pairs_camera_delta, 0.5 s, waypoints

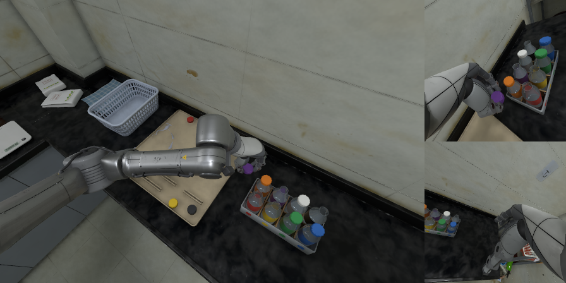R 283 215 159, 3 60 80, 81 -48 33, 104, tips 9 -10 133, 25 112 135, 7 113 135, -11 113 131. L 119 86 614, 5 61 79, -94 29 -17, 26, tips 15 -27 134, 26 -68 135, 7 -71 135, -11 -46 60. Base. Camera 1470, -3 -60 -80

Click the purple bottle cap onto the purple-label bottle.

R: position x=+0 y=+0 z=+0 | L: position x=+100 y=+39 z=-40 rotation rx=+0.3 ry=+1.0 rz=+0.2 grip=-14 thumb thumb_x=+2 thumb_y=-28 thumb_z=-9 index index_x=-2 index_y=+13 index_z=-4 middle middle_x=-1 middle_y=+13 middle_z=-5 ring ring_x=+0 ring_y=+0 ring_z=+0 | base forward=+0 left=+0 turn_left=+0.0
